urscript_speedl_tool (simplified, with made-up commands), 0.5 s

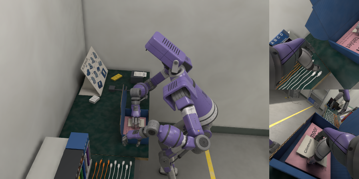R 73 1257 1354, 5 100 -2, -3 -2 -100, 80, tips 15 0 125, 21 95 125, 4 96 125, -12 96 122. L 31 1156 1053, -9 100 2, 95 9 -29, 52, tips 15 -13 125, 21 -80 125, 4 -80 125, -12 -81 122. Base. Camera 2065, 2 58 82, 100 -4 0

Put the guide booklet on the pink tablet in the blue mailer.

right: speedl(in_tool([0.000, 0.000, 0.000, 0.00, 0.00, 0.00]), a=5)
right: rq_move(27)
right: set_thumb([-0.001, -0.038, -0.001])
right: set_index([0.000, 0.026, -0.002])
right: set_middle([0.000, 0.016, -0.001])
right: set_ring([-0.001, 0.015, -0.002])
left: speedl(in_tool([0.000, 0.000, 0.000, 0.00, 0.00, 0.00]), a=5)
left: rq_move(119)
left: set_thumb([0.000, 0.000, 0.000])
left: set_index([0.000, 0.000, 0.000])
left: set_middle([0.000, 0.000, 0.000])
left: set_ring([0.000, 0.000, 0.000])
set_base([0.000, 0.000, 0.000])
